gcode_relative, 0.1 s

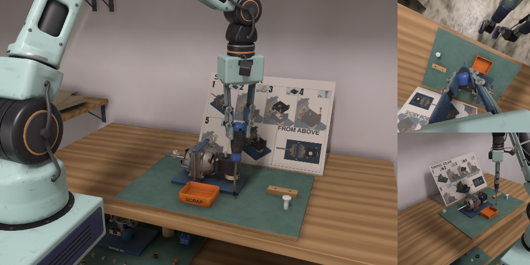R 441 -282 216, 1 0 -100, -57 82 -1, 31. Base. Camera -453 -464 533, 90 29 -34, 30 -95 0

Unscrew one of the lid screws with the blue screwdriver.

G91 G1 X6.7 Y8.1 Z15.4 A-0.2 B0.3 C-3.7 S1.5
